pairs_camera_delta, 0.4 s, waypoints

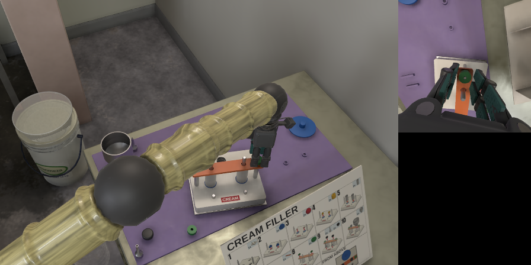R 173 67 1217, 0 64 77, -4 77 -64, 35. Base. Camera 1132, 0 -64 -77

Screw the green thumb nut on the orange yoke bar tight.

position x=+0 y=+4 z=+4 rotation rx=+0.1 ry=+0.0 rz=+0.2 | base forward=+0 left=+0 turn_left=+0.0
